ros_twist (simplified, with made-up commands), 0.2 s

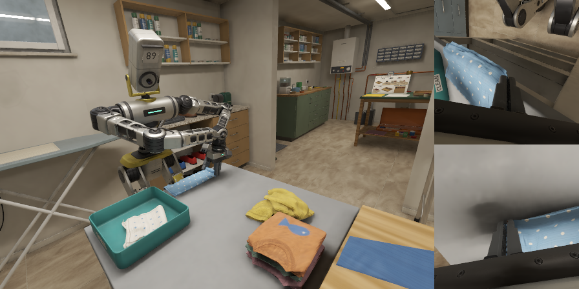R 389 131 14, -10 -8 -99, 1 -100 8, 4. L 282 143 6, 6 -64 -76, 7 77 -64, 3. Base. Camera 1044 -481 460, -69 66 -31, 71 70 -7

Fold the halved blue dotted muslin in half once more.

right_twist: {linear: {x: 0.000, y: -0.004, z: 0.000}, angular: {x: 0.02, y: 0.00, z: 0.01}}
right_gripper: {position: 0.005}
left_twist: {linear: {x: -0.001, y: 0.003, z: 0.004}, angular: {x: 0.00, y: 0.00, z: 0.00}}
left_gripper: {position: 0.000}
cmd_vel: {linear: {x: 0.000, y: 0.000}, angular: {z: 0.00}}
